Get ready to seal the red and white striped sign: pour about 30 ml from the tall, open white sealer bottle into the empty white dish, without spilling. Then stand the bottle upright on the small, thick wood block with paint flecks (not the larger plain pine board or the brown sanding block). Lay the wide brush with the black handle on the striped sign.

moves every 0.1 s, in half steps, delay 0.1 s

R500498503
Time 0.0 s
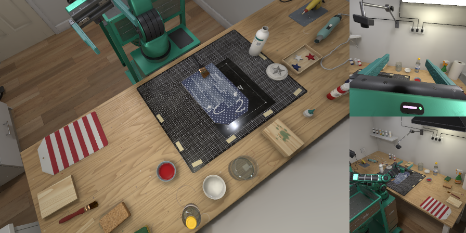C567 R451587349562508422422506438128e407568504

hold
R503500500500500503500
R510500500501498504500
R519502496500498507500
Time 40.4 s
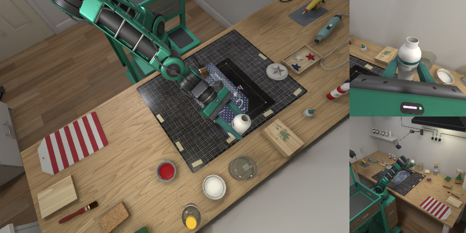C567 R554658297571541442437500423057e426564372

R620496519500484500500e572554423
R622498505500482500500e573564417
R622498495500480500500
R615502488499482498500
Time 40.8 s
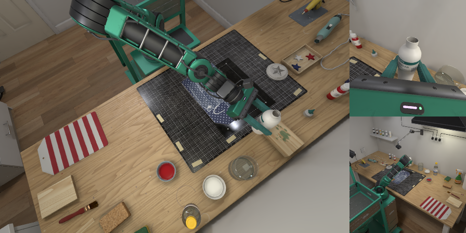C567 R580658300577541451447500415057e439570362

R605506485499484498500
R581514483499490498500
R563518481500494500500
R537514486
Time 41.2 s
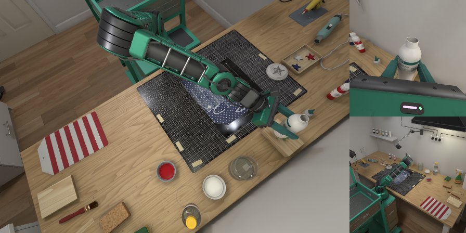C567 R601661296582541459455500411057e453581351

R516508491
R505502496
hold
hold
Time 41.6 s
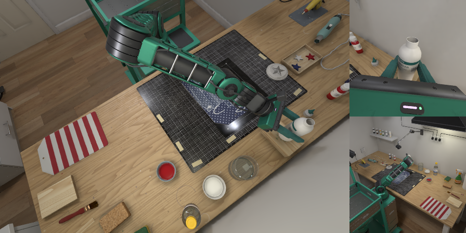C567 R605663295582541460456500410057e457585348

hold
hold
hold
R497494502
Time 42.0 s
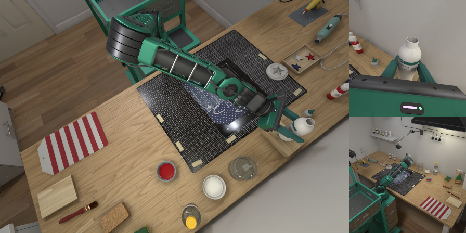C567 R605663295582541460456500410057e457585348

R497492502
hold
hold
hold
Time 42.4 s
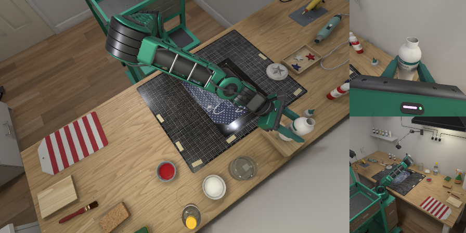C567 R605663295582541460456500410057e457584348

hold
hold
hold
R498496501
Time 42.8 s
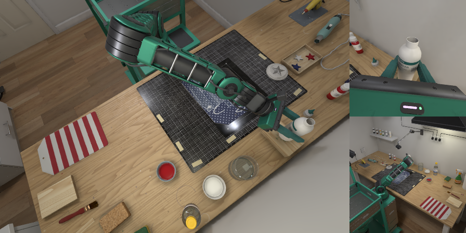C567 R605663295582541460456500410057e457584348

hold
hold
hold
hold
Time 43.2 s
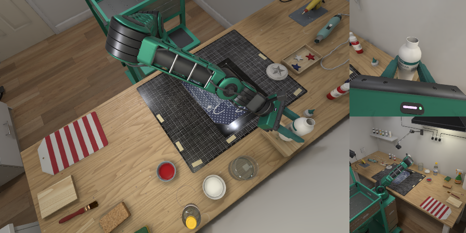C567 R605663294582541460456500410057e457585348

hold
hold
hold
R500506503
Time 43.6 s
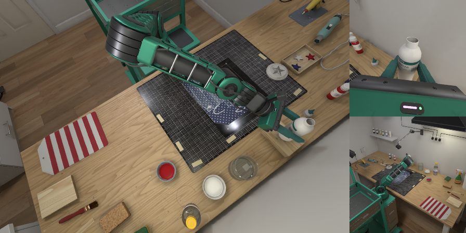C567 R605663295582541460456500410057e457585348

R500514503
R498520501
R498520501
R498516501
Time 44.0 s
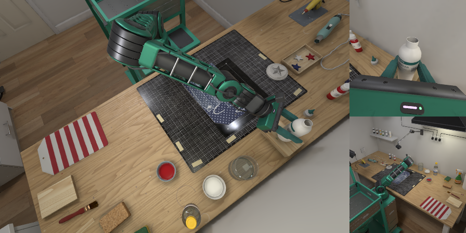C567 R605667295582541460456500410057e458586347

R498510501
hold
hold
hold
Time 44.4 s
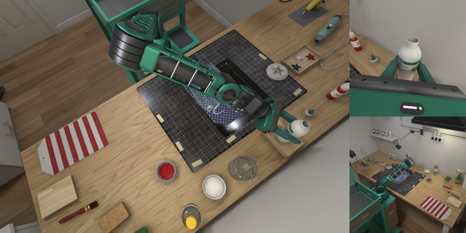C567 R605669295582541460456500410057e458588346

hold
hold
hold
hold
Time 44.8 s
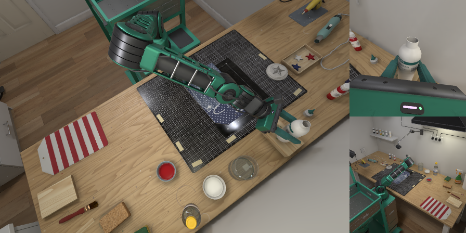C567 R605669295582541460456500410057e458588346

R498498501500502500540
R498498501500502500540
R498498501500500500540
R498498501500500500540
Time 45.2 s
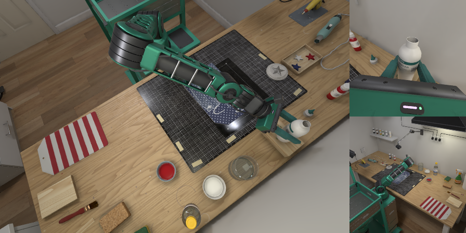C567 R605669295582541459455500411057e458588346

R498498501500500500540
R498496501500500500518
hold
hold
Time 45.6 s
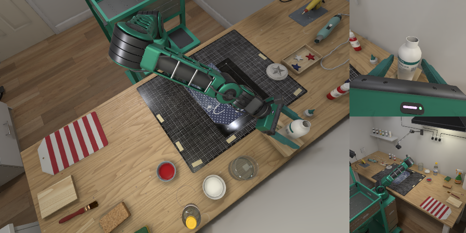C567 R605669294582541459455500411097e458588346

hold
hold
hold
R490490507
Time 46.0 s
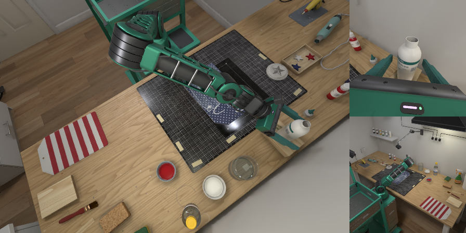C567 R605669294582541459455500411105e458588346

R478484514
R459474522
R444468531
R431460541500496500500
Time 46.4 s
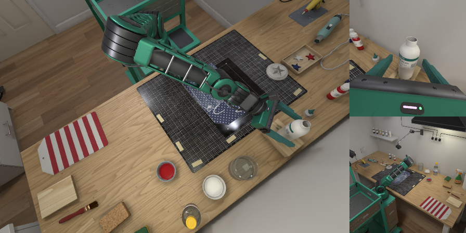C567 R599666297582541459455500411105e454584348

R424464555501490504495
R420484578501480512500e441472531
R426504603502466520500e447478529
R429522613504458526500e459482525
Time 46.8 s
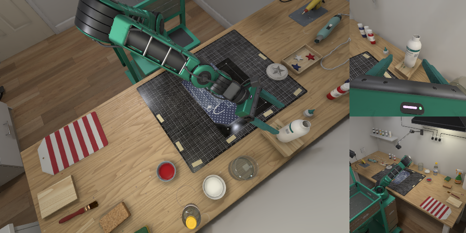C567 R584661311583546467464498407105e441574358

R432528621504452529495
R431530622501450529500
R433526618500448527495
R432524614499444526500
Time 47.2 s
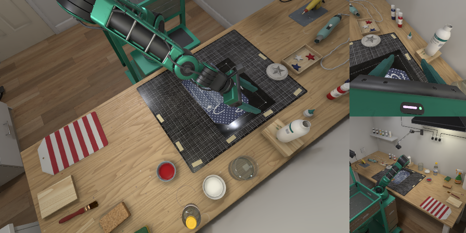C567 R569667335578562495498495400090e432565368

R434522607496444522495e502500499
R436518599492442520500e508502494
R440512591490442517495e517502493
R444510583491442514500
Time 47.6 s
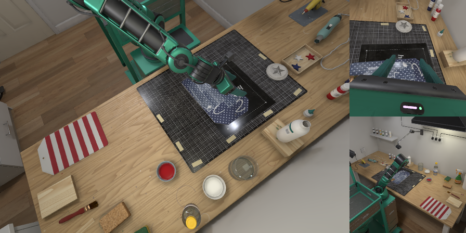C567 R556672356564574520537493408080e431560375

R443508578489442513495
R445508574488440511500
R447506570488440511495
R448506565489442508500
